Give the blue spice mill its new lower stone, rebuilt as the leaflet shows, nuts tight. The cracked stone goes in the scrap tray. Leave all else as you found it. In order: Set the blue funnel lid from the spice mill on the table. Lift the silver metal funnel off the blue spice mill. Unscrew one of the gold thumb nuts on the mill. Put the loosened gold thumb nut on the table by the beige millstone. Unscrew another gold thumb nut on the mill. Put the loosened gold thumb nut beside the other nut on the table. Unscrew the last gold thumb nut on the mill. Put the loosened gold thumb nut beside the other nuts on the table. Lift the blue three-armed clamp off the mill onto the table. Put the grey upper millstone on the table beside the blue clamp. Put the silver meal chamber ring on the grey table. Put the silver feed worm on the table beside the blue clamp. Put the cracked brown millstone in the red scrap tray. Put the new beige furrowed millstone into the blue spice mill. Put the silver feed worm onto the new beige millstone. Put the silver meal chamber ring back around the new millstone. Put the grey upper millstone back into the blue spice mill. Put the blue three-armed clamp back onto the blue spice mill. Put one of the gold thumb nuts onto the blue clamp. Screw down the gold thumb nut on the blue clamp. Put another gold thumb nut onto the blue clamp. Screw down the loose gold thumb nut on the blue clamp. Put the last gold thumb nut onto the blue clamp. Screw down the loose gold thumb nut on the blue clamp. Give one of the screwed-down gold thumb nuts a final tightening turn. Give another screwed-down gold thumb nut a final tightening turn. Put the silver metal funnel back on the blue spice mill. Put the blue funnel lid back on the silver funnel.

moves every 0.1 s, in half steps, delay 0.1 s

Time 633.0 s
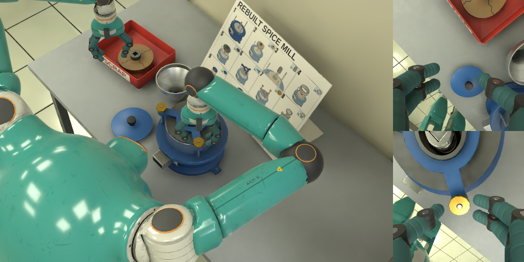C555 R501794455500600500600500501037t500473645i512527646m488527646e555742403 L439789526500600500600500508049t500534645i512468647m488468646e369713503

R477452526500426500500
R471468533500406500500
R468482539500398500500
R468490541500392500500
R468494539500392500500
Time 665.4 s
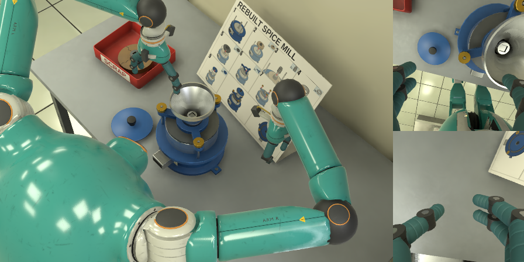C555 R550790441500600500557500582037t500473645i512526646m488527647e567742369 L474771486500600500581500442114t500567646i512438647m488435647e398703503

L422538534t500491500i500512500m500511500
L442570525t500492500i500512500m500512500e446528506
L464592516t500492500i500512500m500512500e474530509
L482598507t500491500i500512500m500512500e497534514
L493604503t500491500i500512500m500512500e515538517
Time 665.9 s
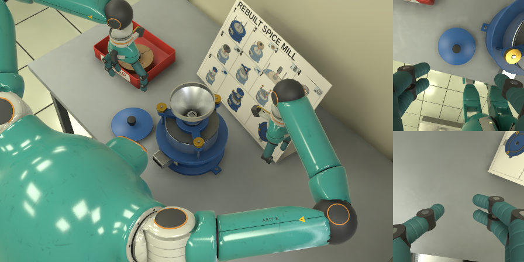C555 R550789441500600500557500582037t500473645i512526646m488527647e567741369 L452784496500600500581500442082t500555646i512457647m488455647e379710505

L500604502t500490500i500505500m500511500
L500602500t500490500i500505500m500505500
L498596498t500490500m500504500
L500580498t500489500
L500558500t500499500i500502500m500503500
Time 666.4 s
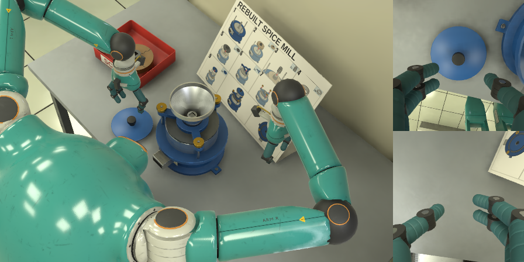C555 R550789441500600500557500582037t500473645i512526646m488527647e567742369 L451812496499600500581501442057t500541646i512468647m488467647e385722510

L500530500t500494499i500507499m500507499
Lt500498500i500501500m500501500
Lt500491498i500505499m500505499
Lt500497500i500497500m500497500
L500504500
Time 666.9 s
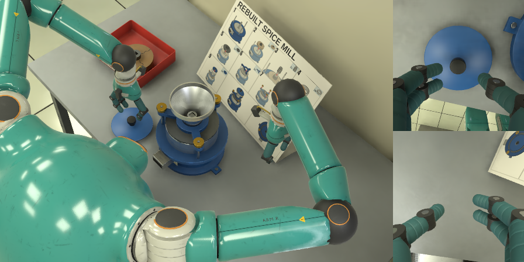C555 R550789441500600500557500582037t500473645i512526646m488527647e567741369 L451820496499600500581501442046t500534646i512472646m488472646e387727511

L500520500
L500538498e511516504
L500542498e513518505
L500536500e509518504
L500528500e506516503
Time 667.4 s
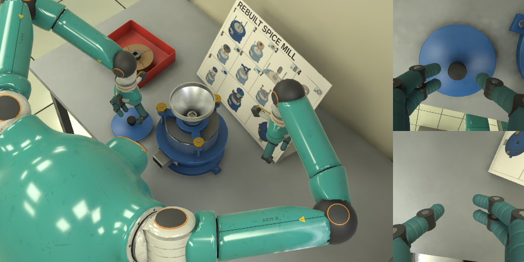C555 R550789441500600500557500582037t500473645i512526646m488527647e567742369 L451827496500600500581501442045t500532645i512469646m488469646e389730512

L500522500e504512501
L500512500e502506500
hold
hold
hold
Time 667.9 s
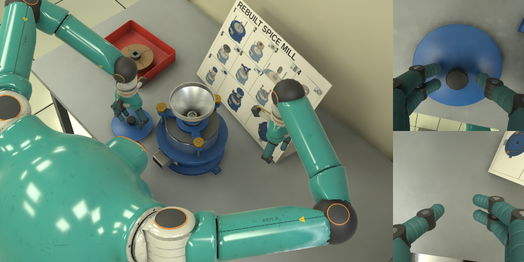C555 R550789441500600500557500582037t500473645i512526646m488527647e567741369 L451832496499600500582501442045t500532645i512469646m488469646e390733512

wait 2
Lt500495500i500504500m500504500
hold
Lt500495500i500504500m500504500
Lt500495500i500504500m500504500
Lt500495500i500504500m500504500
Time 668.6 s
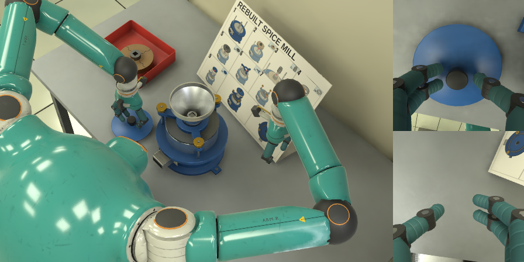C555 R550789441500600500557500582037t500473645i512526646m488527647e567741369 L451832496500600500581501442039t500528645i512472646m488472646e390733512

Lt500495500i500504500m500504500
Lt500495500i500504500m500504500
Lt500495500i500504500m500504500
Lt500495500i500504500m500504500
Lt500495500i500504500m500504500
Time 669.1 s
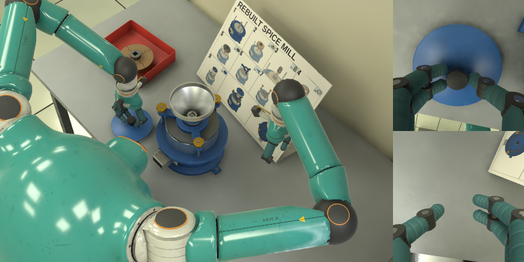C555 R550789441500600500557500582037t500473645i512526646m488527647e567741369 L451832496500600500582501442025t500520645i512478646m488478646e390733512

Lt500500499i500501500m500504500
Lt500499499m500499500
Lt500493498i500504499m500504499
Lt500486495i500509497m500508497
Lt500483493i500512496m500512496
Li500513496
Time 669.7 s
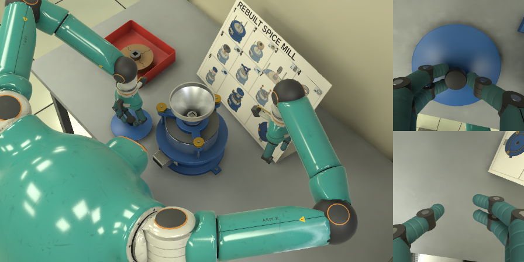C555 R550789441500600500557500582037t500473645i512526646m488527647e567741369 L451832496500600500582501442020t500517645i512480646m488481646e390733512

L500494500t500485494m500512496
L500484500498500500500
L500464500
L500442500
L500422500
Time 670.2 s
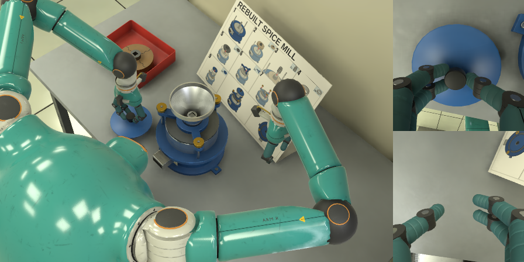C555 R550789441500600500557500582037t500473645i512526646m488527647e567741369 L451828496500600500582500442018t500516645i512480646m488481646e389730512

L500406500
L500400500500500500500e474444485
L500400502e477446483
L500398500e477454481
L500396500e479460482
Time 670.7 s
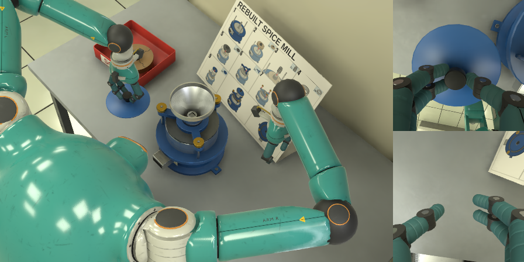C555 R550790441500600500557500582037t500473645i512526646m488527647e567742369 L451800496500600500581500442018t500516645i512480646m488481646e382717508

L502398502e483462482
L502400500500500502500e489464484
L513400496e501462484
L529408489e521464488
L551428477e551466491
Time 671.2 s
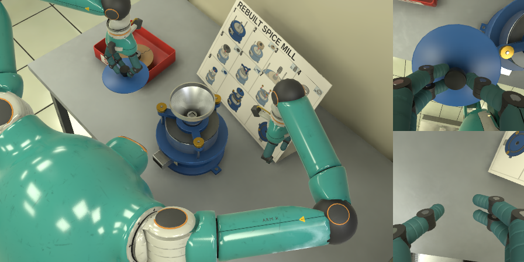C555 R550789441500600500557500582037t500473645i512526646m488527647e567741369 L453771496500600500581500442018t500516645i512480646m488481646e378706503

L575458468
L591482463
L593496459
L595500459
L593500459e596492478
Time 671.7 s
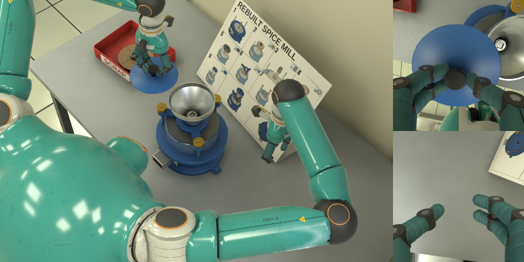C555 R551790441500600500557500582037t500473645i512526646m488527647e567742369 L475763486499600499581500442018t500516645i512480646m488481646e399700501

L592504459e591494473
L589512460
L567528470
L533540486
L509536496
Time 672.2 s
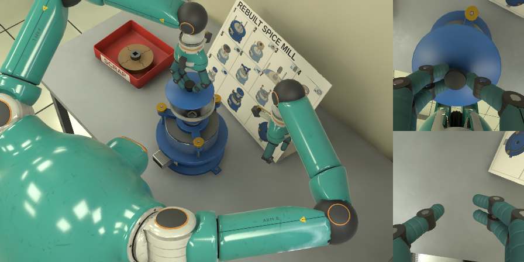C555 R551789441500600500557500582037t500473645i512526646m488527647e567742369 L497767476499600499581500442018t500516645i512480646m488481646e424701495

L500518500
hold
hold
hold
L500500498
L502504498
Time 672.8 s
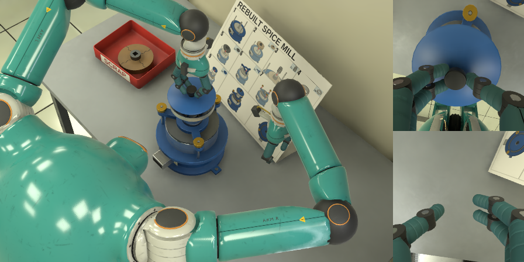C555 R551789441500600500557500582037t500473645i512526646m488527647e567742369 L498771476500600500581500442018t500516645i512480646m488481646e426704495

L505508497
L502510498
L500508500
L500508502t500486495
L500510500
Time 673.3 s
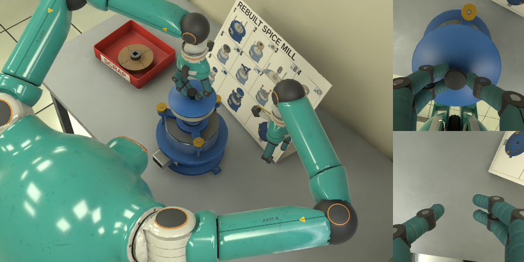C555 R551789441500600500557500582037t500473645i512526646m488527647e567742369 L498773475500600499581500442018t500516645i512480646m488481646e426704496

L500510500
L500508500
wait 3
Lt500493497i500507498m500506498
Lt500501500i500501500m500501500
Lt500502500i500498500m500498500
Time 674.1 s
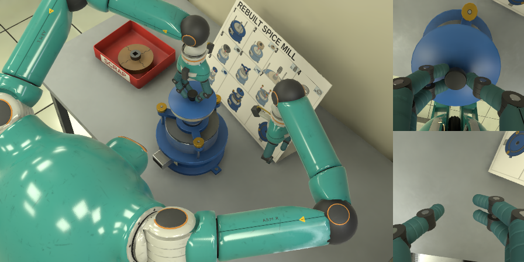C555 R550789441500600500557500582037t500473645i512526646m488527647e567742369 L498775475500600500581500442018t500516645i512480646m488481646e427705496

Lt500502500i500497500m500497500
Lt500503500i500496500m500496500
Lt500510500i500492500m500492500
Lt500513500i500489500m500490500
Li500493500m500493500
Li500497500
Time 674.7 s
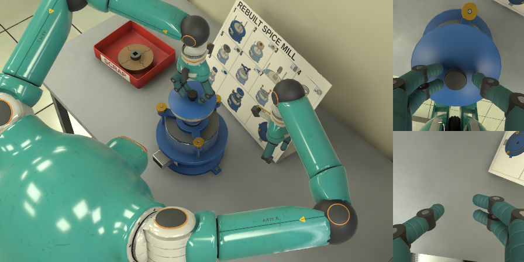C555 R550789441500600500557500582037t500473645i512526646m488527647e567742369 L498775475500600500581500442037t500526646i512472647m488473646e427705496

hold
L500490500
L500470500
L493452505
L483444515
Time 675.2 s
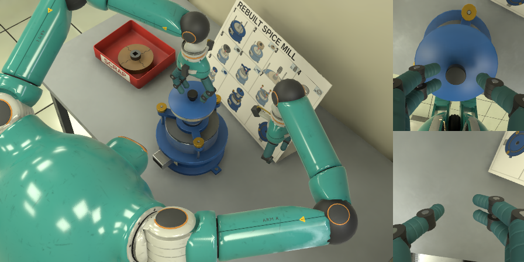C555 R551789441500600500557500582037t500473645i512526646m488527647e567742369 L498772475500600499581500442046t500532645i512469647m488470646e426704495

L463458532e456476506
L443490550e437490520
L430514558500500500500
L425526561
L427524561
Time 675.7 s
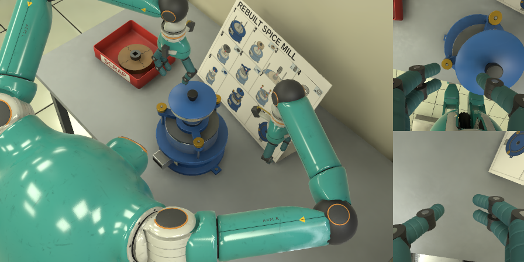C555 R550790441500600500557500582037t500473645i512526646m488527647e567742369 L484766487500600500581500442046t500532645i512469647m488470646e412701499

L429528560
L429528560
L429526560e429514509
L429526562
L429526560
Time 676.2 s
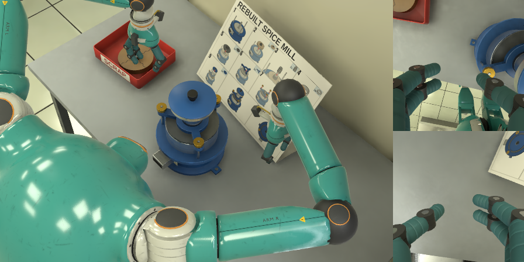C555 R550789441500600500557500582037t500473645i512526646m488527647e567742369 L464774504501600500581499442046t500532645i512469647m488470646e391707505

L427528559
L427528561
L429530560
L434534555e451516492
L449538545e467512494
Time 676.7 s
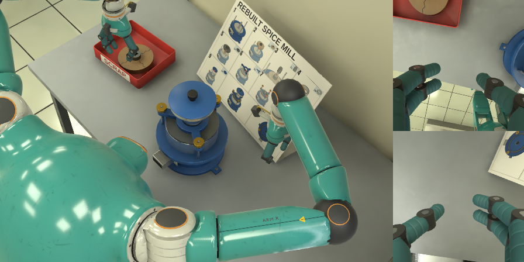C555 R550789441500600500557500582037t500473645i512526646m488527647e567742369 L446781519501600500581499442046t500532645i512469647m488470646e373713505

L471542525
L490536508
L498518502
hold
hold
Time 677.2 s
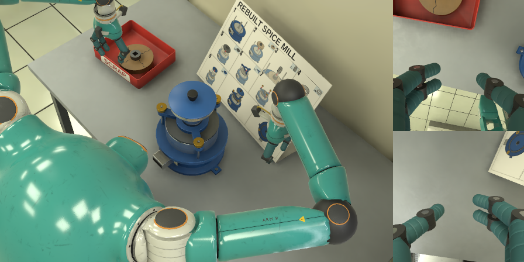C555 R550790441500600500557500582037t500473645i512526646m488527647e567741369 L439790526500600500581500442046t500532645i512469647m488470646e368716504

hold
hold
hold
hold
hold
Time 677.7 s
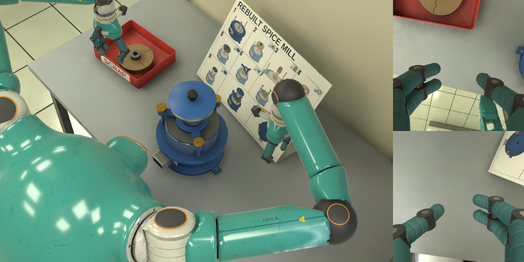C555 R551789441500600500557500582037t500473645i512526646m488527647e567741369 L439790526500600500581500442046t500532645i512469647m488470646e368716504

hold
hold
hold
hold
hold
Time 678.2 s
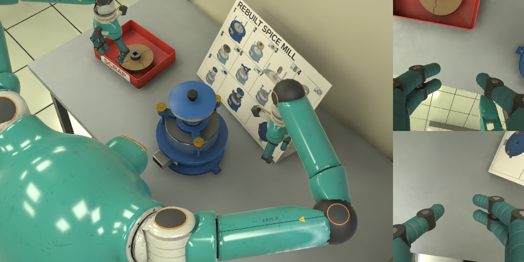C555 R550789441500600500557500582037t500473645i512526646m488527647e567741369 L439790526500600500581500442046t500532645i512469647m488470646e368716504

done
